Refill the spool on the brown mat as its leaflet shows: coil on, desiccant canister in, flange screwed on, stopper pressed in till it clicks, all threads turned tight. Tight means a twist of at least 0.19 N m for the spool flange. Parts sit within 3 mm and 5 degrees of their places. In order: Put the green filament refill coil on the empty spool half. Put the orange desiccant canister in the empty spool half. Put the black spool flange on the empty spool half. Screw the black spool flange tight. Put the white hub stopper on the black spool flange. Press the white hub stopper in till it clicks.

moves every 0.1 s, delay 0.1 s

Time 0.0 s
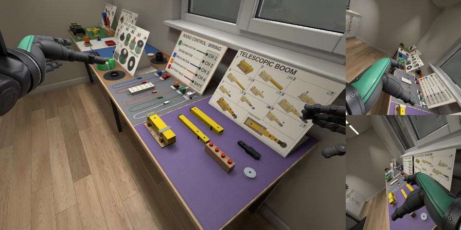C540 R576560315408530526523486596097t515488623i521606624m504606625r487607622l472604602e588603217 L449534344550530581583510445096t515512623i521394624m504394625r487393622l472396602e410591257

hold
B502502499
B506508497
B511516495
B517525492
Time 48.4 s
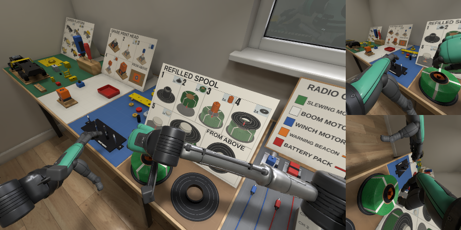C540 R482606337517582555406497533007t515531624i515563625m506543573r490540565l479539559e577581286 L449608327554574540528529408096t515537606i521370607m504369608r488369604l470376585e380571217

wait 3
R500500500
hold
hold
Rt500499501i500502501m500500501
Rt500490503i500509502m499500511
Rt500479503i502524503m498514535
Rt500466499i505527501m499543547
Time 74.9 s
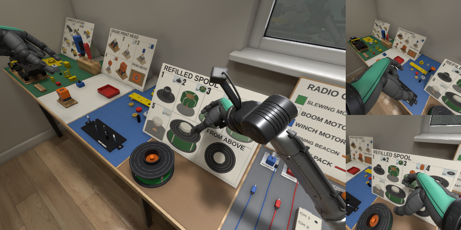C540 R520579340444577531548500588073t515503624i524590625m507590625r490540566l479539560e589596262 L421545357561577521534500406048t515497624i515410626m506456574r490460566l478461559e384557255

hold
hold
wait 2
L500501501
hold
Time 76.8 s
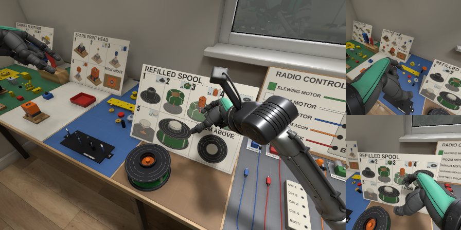C540 R520579341443576531548500588073t515503624i524590625m507590625r490540566l479539560e590596264 L421545357560577522534500406048t515497624i515410626m506456574r490460566l478461559e385557253

B505557425
B506560421
B506562418
B506563415
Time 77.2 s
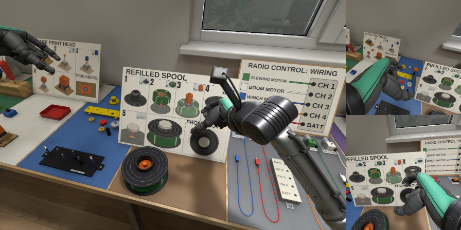C539 R520579341443576531548500588073t515503624i524590625m507590625r490540566l479539560e590596265 L421545357560577522534500406048t515497624i515410626m506456574r490460566l478461559e386557252

B507565414
B507566413
B507566413
B507564414
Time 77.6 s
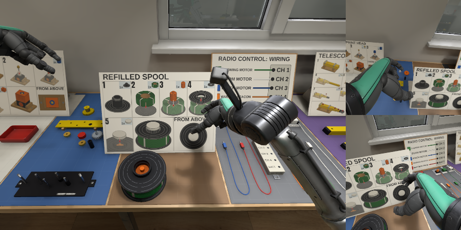C540 R520579341444576531548500588073t515503624i524590625m507590625r490540566l479539560e591596265 L421545357561577522534500406048t515497624i515410626m506456574r490460566l478461559e386557252

B507563416
B506562418
B506560421
B505556425
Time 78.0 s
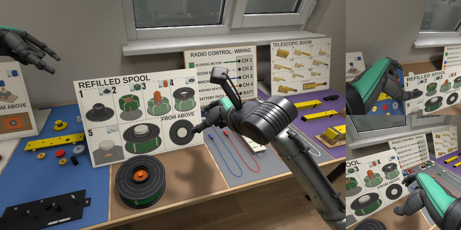C540 R520579341444576531548500588073t515503624i524590625m507590625r490540566l479539560e590596265 L421545357560577522534500406048t515497624i515410626m506456574r490460566l478461559e386557252

B505553430
B504549436
B503544442
B503539448
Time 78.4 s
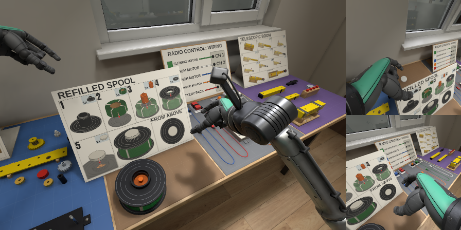C540 R520579341444576531548500588073t515503624i524590625m507590625r490540566l479539560e590596264 L421546357561577522534500406048t515497624i515410626m506456574r490460566l478461559e386557253

B502535454
B502529462
B501523470
B501517478
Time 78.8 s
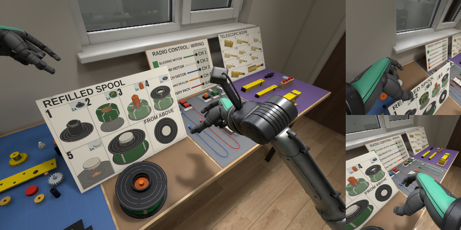C540 R520579341444576531548500588073t515503624i524590625m507590625r490540566l479539560e590596263 L421546357561576522534500406048t515497624i515410626m506456574r490460566l478461559e385557254

B500510486
hold
hold
hold
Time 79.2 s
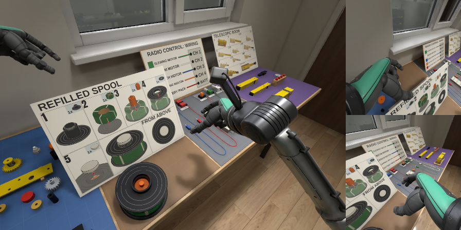C540 R520579341444576531548500588073t515503624i524590625m507590625r490540566l479539560e589596262 L421545357561577522534500406048t515497624i515410626m506456574r490460566l478461559e384557255

hold
hold
L496505503
L493511508
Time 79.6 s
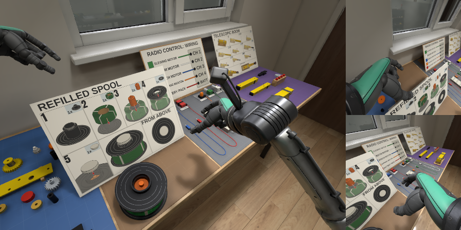C540 R520579341444576531548500588073t515503624i524590625m507590625r490540566l479539560e589596262 L421546357561577522534500406048t515497624i515410626m506456574r490460566l478461559e384557255

L488522515500499499500
L483530521
L479537526500499499500
L477540528500499499500
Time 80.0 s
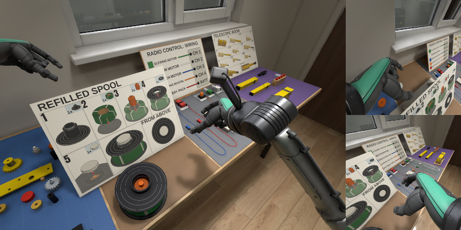C540 R520579341444576531548500588073t515503624i524590625m507590625r490540566l479539560e589596262 L415555364561576522535499406048t515497624i515410626m506456574r490460566l478461559e385560256

L476541529500498499500
L476541529500498499500
L476541528500498499500
L477541528500498499500
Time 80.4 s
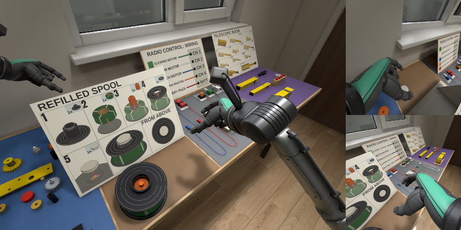C540 R520579341444576531548500588073t515503624i524590625m507590625r490540566l479539560e589596262 L405573377563575522536498407048t515497624i515410626m506456574r490460566l478461559e391564262

L482544525500498499500
L490547521500498499500
L502550512500496501500
L514549505501495503500
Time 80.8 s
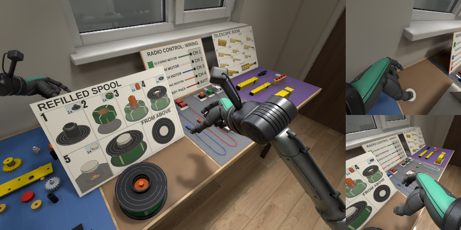C540 R520579340444576531548500588073t515503624i523590625m507590625r490540566l479539560e589596262 L399591386564573523537496407048t515497624i515410626m506456574r490460566l478461559e399564271

L523549497501495504500
L527545493501495504500e499526481
L524540493501496503500
L517533495501497502500
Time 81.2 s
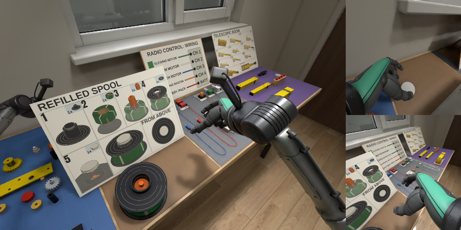C540 R520579341444576531548500588073t515503624i524590625m507590625r490540566l479539560e589596262 L408611385558576528544499410048t515497624i515410626m506456574r490460566l478461559e401574267

L509522497
L504513498
L501507499
L500503500
